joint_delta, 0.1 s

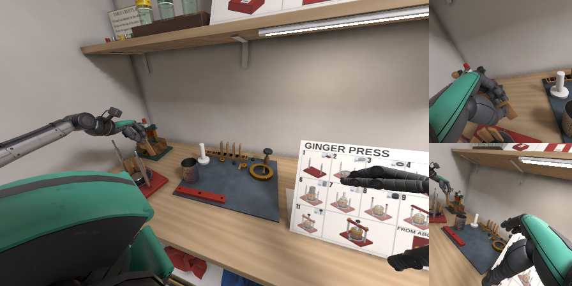R joints 69 65 -59 132 107 -30 0, 374 0 272, -4 64 -77, 49 68 54, 96, tips 15 -12 123, 21 106 124, 4 106 125, -13 107 122, -28 104 102. L joints 93 140 -84 107 101 -39 16, 253 683 230, 42 -8 -90, -65 -72 -24, 3, tips 15 -37 124, 23 -56 125, 6 -55 125, -10 -43 56, -22 -42 51. Torso joints 274. Base. Head 46 26. Camera 106 66 504, 58 64 -49, 71 -70 -7

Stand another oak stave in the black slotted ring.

R501500500500499500501500 L610528481426643387232497t500486495i499507498m500507497r500501500l500500500 E499500
